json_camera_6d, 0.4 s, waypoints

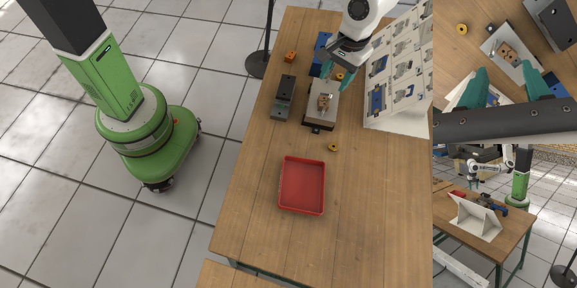R 324 -178 703, 9 48 87, -65 -64 41, 52. Base. Camera 1561, -8 -48 -87
{"arm": {"position": [0.324, -0.178, 0.703], "rotation": [-0.756, 0.603, -0.255, -0.649, -0.639, 0.413], "gripper": 0.052}, "base": [0.000, 0.000, 0.000]}

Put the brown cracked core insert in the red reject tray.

{"arm": {"position": [0.332, -0.174, 0.737], "rotation": [-0.167, 0.871, -0.463, -0.982, -0.106, 0.154], "gripper": 0.052}, "base": [0.000, 0.000, 0.000]}
